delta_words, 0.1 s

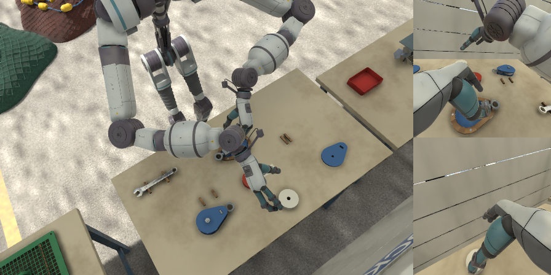R 165 1059 370, 70 70 -13, -12 -7 -99, 119, tips 21 -14 152, 30 130 154, 6 130 154. L 5 1114 631, -53 78 -34, -55 -1 84, 27, tips 22 -25 153, 22 -91 155, 9 -55 92. Base. Camera 1227, -8 87 49, 100 9 0

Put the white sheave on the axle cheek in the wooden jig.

R right 10 down 7 away 12 tipaway 3t500500500i500500500m500500500 L right 0 open 1t500500500i500500500m500500500 B500500500
